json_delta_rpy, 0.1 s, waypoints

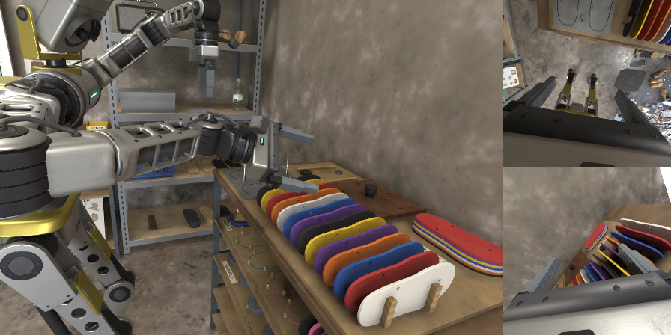R 538 -381 255, 96 -17 -23, -27 -78 -56, 110. L 403 13 341, 0 0 -100, 0 -100 0, 110. Base. Camera 249 -863 439, 31 88 -35, 95 -31 7

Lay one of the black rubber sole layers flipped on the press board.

{"right": {"position": {"x": 8.3, "y": 29.6, "z": 14.7}, "rotation": {"roll": -14.1, "pitch": -2.7, "yaw": 7.8}}, "left": {"position": {"x": -0.1, "y": 0.3, "z": 0.8}}, "base": {"forward": -0.1, "left": 0.0, "turn_left": 0.0}}
